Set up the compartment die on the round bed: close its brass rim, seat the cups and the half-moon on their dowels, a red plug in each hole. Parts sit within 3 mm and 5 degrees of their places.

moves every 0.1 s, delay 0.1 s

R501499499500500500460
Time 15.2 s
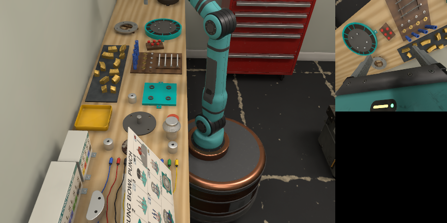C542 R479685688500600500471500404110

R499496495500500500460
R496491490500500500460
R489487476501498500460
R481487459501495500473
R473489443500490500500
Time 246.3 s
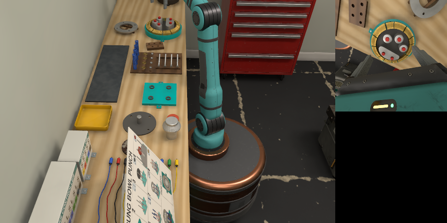C542 R490715738500600501431499572110

hold
hold
hold
hold
hold
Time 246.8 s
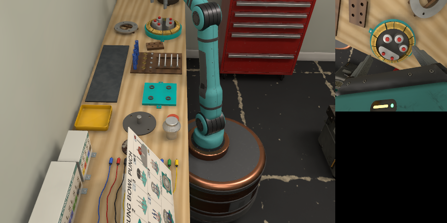C542 R490715738500600500431499572110

hold
hold
hold
hold
hold
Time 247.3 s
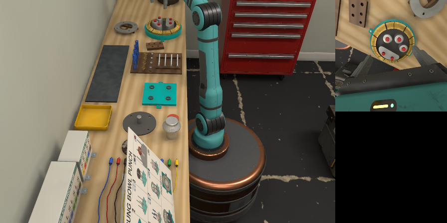C542 R490715738500600501431499572110

done
